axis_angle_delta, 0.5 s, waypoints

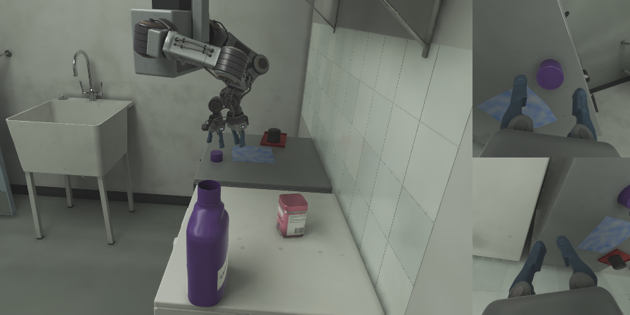R 265 11 179, 14 19 -97, -80 60 0, 18. L 96 187 88, 0 0 -100, -90 44 0, 72. Base. Camera 625 -1159 639, -28 88 -39, 95 32 4

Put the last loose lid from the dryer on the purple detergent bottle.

right position: 0.0 0.0 0.0; rotation: 0.92 -0.38 0.10 0.1
left position: 0.3 0.8 -6.1; rotation: -0.22 -0.05 0.97 1.2
base: 0.0 0.0 0.0
